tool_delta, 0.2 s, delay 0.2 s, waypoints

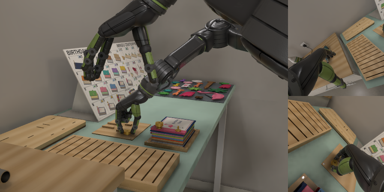R -49 336 937, 0 100 0, -99 0 12, 10, tips 15 29 125, 15 64 126, 6 43 74, -10 41 66, -22 39 59. L -38 91 558, 0 100 0, 96 0 -29, 96, tips 15 12 123, 21 -106 124, 4 -106 125, -13 -107 122, -28 -104 102. Base. Camera 331, 0 23 97, 100 -2 0

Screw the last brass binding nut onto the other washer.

R499501497500500501490t501512496i502487495m500500497r500500497l501500498 L500500500500500500500
